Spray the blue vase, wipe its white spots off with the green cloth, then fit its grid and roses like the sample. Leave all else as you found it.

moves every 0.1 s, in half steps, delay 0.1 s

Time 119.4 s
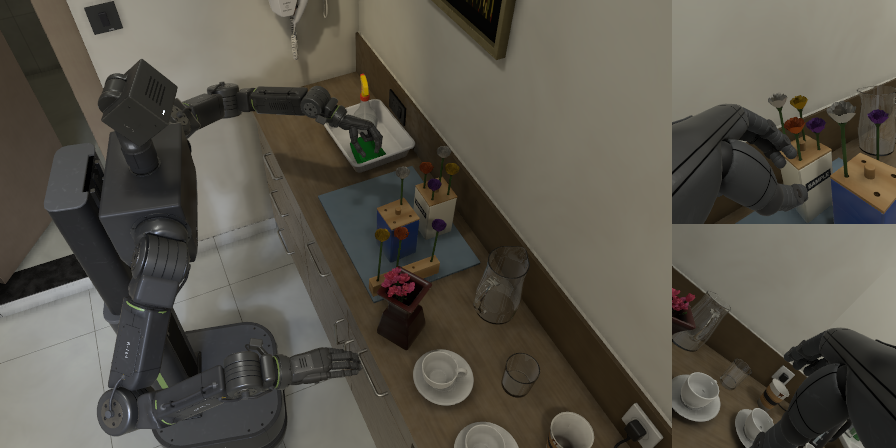C549 R490768388551585513582447521080t513490603i518589604m503590605r489590602l476588586e383778374 L513772554531578446405532492024t512479605i520442605m505443605r492466555l482467550e410760600

L423468562536524478500
L422468564536524478500
L422468564536524478500
L423468562536526477500
L423468562536526477500
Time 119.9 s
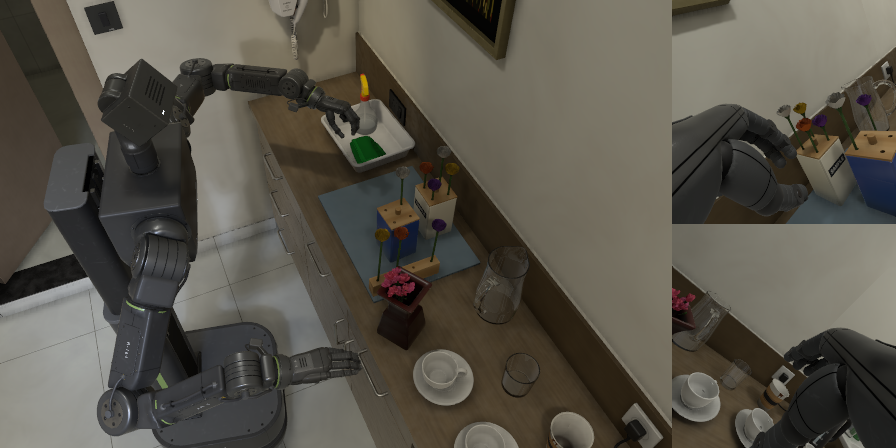C549 R490768388551585513582447521080t513490603i518589604m503590605r489590602l476588586e383778374 L498766568536585461412545517024t512479605i520442605m505443605r492466555l482467550e393745608

L424470559536526478500e430366506
L436472553532522481500e443380497
L448476545526516485500e456414492
L466484533517508490500e466448492
L481492518509504495500
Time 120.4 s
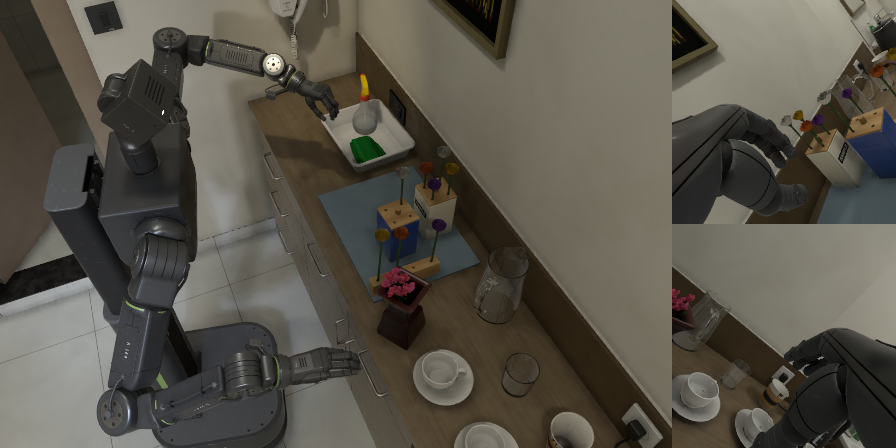C549 R490768388551585513582447520080t513490603i518589604m503590605r489590602l476588586e383778374 L486761579543587474423550540024t512479605i520442605m505443605r492466555l482467550e379722610

hold
hold
hold
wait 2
R502500505500498500500
R509502515500494500500
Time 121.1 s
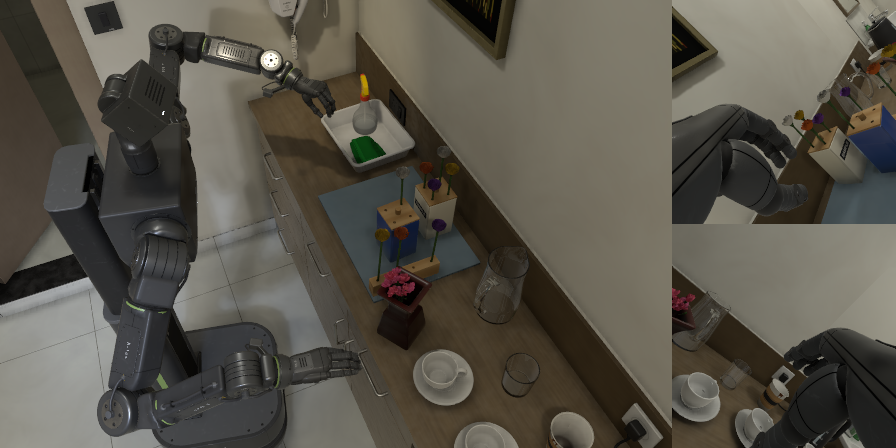C549 R490768388551585513582447521080t513490603i518589604m503590605r489590602l476588586e384778374 L484760580544587476424550542024t512479605i520442605m505443605r492466555l482467550e377719609

R518506530501488498500
R525508543499484497500e532506496
R531510559499478497500e543508497
R538512573497474497500e554508497
R545512587496470494500e563506495
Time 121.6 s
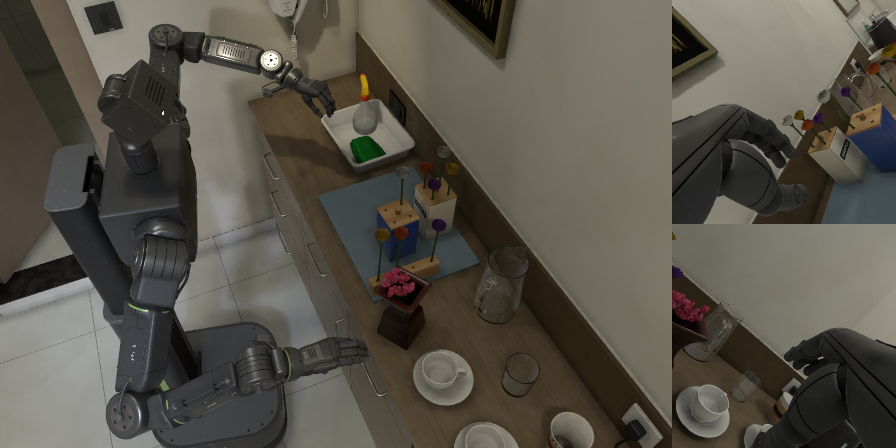C549 R495770396551584517579446529080t513490603i518589604m503590605r489590602l476588586e388779373 L484760580544587476424550542024t512479605i520442605m505443605r492466555l482467550e377719609

R553508593492470488500e573506497
R570492594487476475500
R590464589481486454500
R602428586477496433500e600516520
R601390590474502415500e605514528
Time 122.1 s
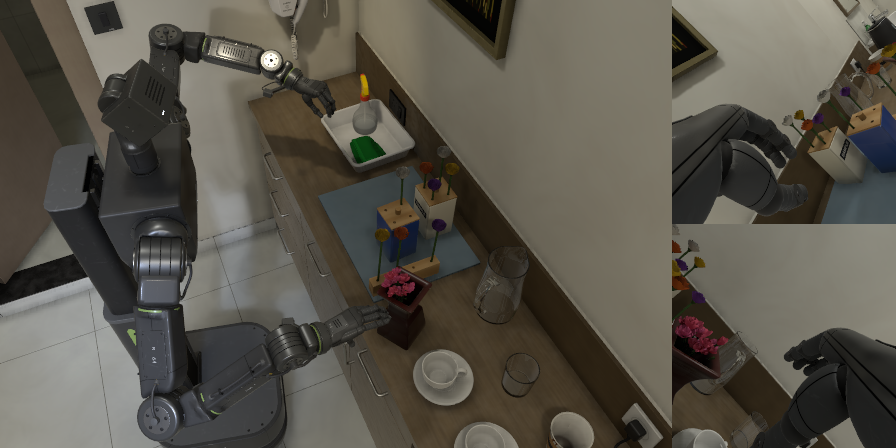C549 R509768414560578519564439546080t513490603i518589604m503590605r489590602l476588586e403780372 L484760580544587476424550542024t512479605i520442605m505443605r492466555l482467550e377719609

R586358603472502398500e609508534
R560332624469494386500e614502539
R524314650464486377500e619490538
R483310676459476369500e622478540
R439320700451466363500e624462541
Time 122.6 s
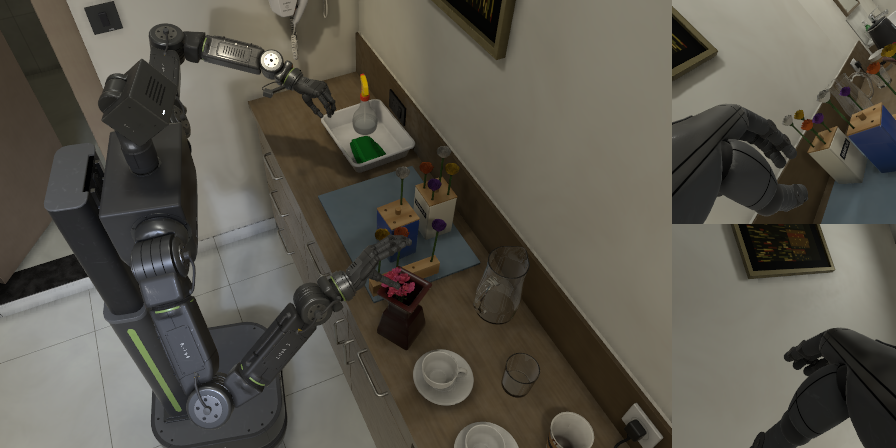C549 R525737436597522509512423563080t513490603i518589604m503590605r489590602l476588586e426782379 L484760580544587476424550542024t512479605i520442605m505443605r492466555l482467550e377719609

R394346720441458359500e622450540
R356388732430450356500e620434541 L496498498
R331442729418446358500e614420539
R323508717405446358500e607406535
R334574692392450362500e599396534
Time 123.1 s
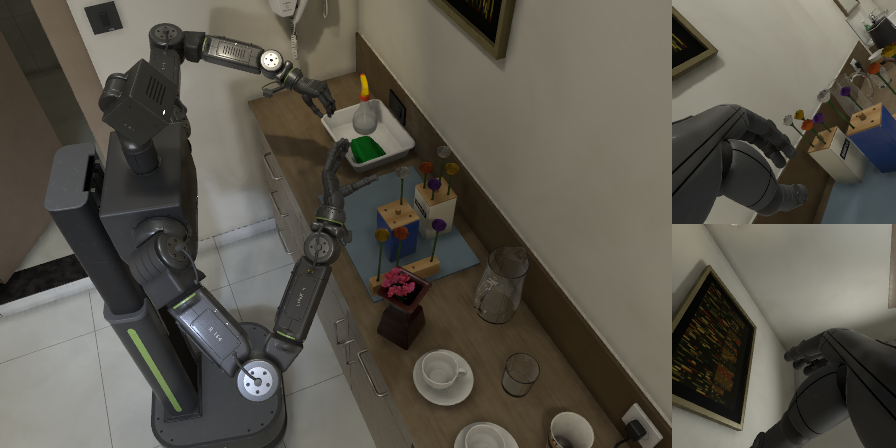C549 R502709482571446545438485577080t513490603i518589604m503590605r489590602l476588586e450772387 L484760580543587476424550542024t512479605i520442605m505443605r492466555l482467550e376719609

R363630654381458363500e589386532
R405666609374466363500
R443680560373474360500e565366526
R476670516381478357500e551358522
R503646477393480360500e535356511
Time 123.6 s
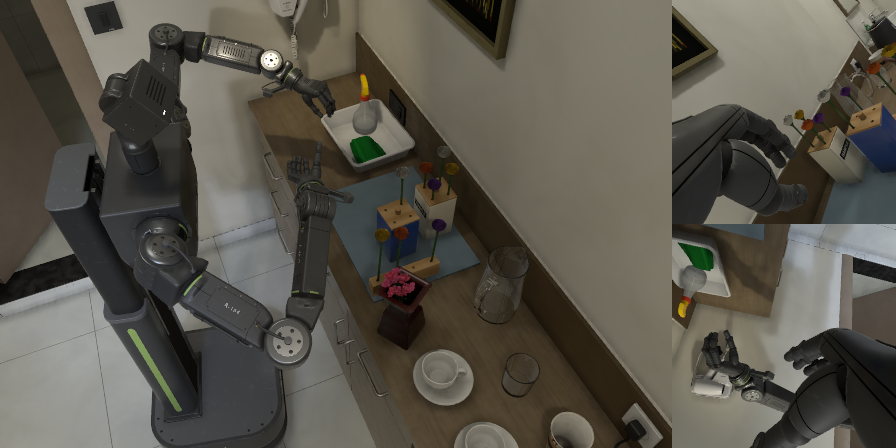C549 R477737511504472596463589527080t513490603i518589604m503590605r489590602l476588586e467751393 L484760580544587476424550542024t512479605i520442605m505443605r492466555l482467550e376719609

R529614447403480366500e520360509
R552584426411484374500e507362505
R569554412416486383500e497372503
R580526406423490390500e488384503
R580502406431494402500e481394498
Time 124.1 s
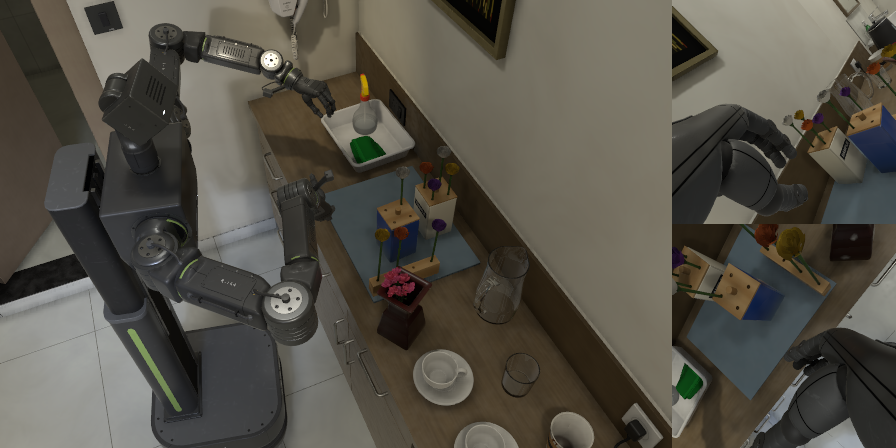C549 R485760500498540592548581466080t513490603i518589604m503590605r489590602l476588586e471723393 L484760580544587475424550542024t512479605i520442605m505443605r492466555l482467550e376719609

R577482409439496410500e477406499
R570470415447500422500e475418498
R559462423453500432500e474430495
R547460433462502442500e475442498
R535460445470502454500e477452497
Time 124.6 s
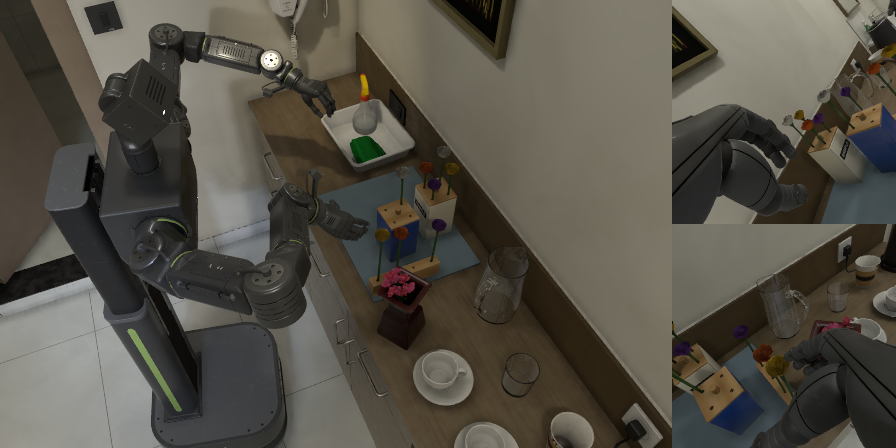C549 R500757482528566570581523446080t513490603i518589604m503590605r489590602l476588586e466705392 L484760580544587475424550542024t512479605i520442605m505443605r492466555l482467550e376719609

R525466458478502464500e483464499
R516474472484502476500e489476500
R510484482491502485500e495486502
hold
hold
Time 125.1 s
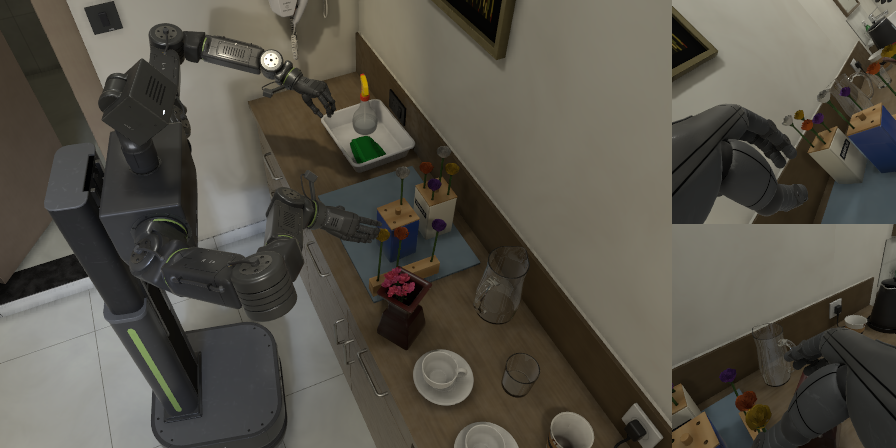C549 R506751474543567560582498443080t513490603i518589604m503590605r489590602l476588586e462698391 L484760580544587475424550542024t512479605i520442605m505443605r492466555l482467550e376719609

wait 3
R497500497
R498500495
hold
R498500495
hold
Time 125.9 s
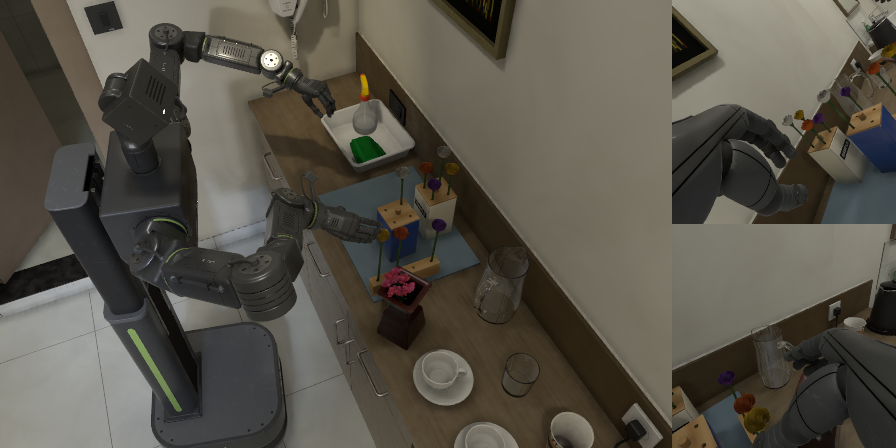C549 R506751474543567560582498443080t513490603i518589604m503590605r489590602l476588586e462697391 L484760580544587475424550542024t512479605i520442605m505443605r492466555l482467550e376719609

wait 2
Rr500499500
Ri501500500r500485501l500495502
Ri502500500m501500500r500459492l502472506
Rm502500500r502447467l506450491
Rr502459457l506451467
Rr502482465l502472462
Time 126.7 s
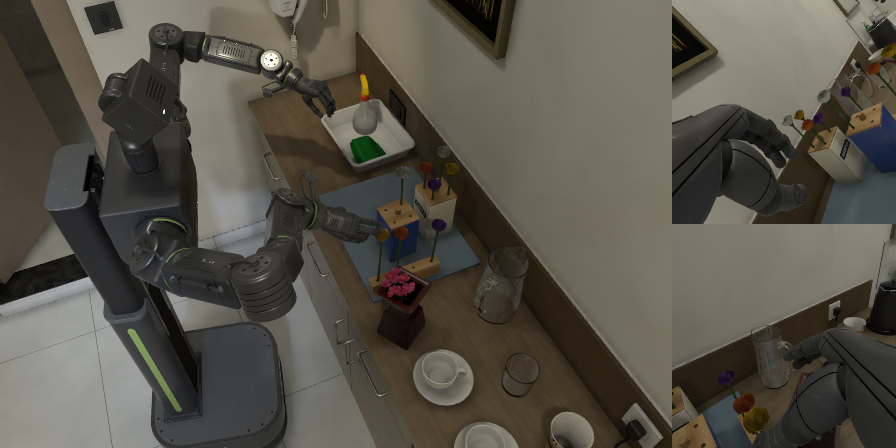C549 R506751474543567560582498443080t513490603i519589604m504590605r490551594l479561591e462698391 L484760580544587475424550542024t512479605i520442605m505443605r492466555l482467550e376719609

Rr501497484l501493473
Rr501499494
R499500497498500499500t500502501i500495501m500498500r500501495l501500495
R506516501496504500500t500507501i500489501m500492500
R516536503494508504500t500511501i500486501m500488500
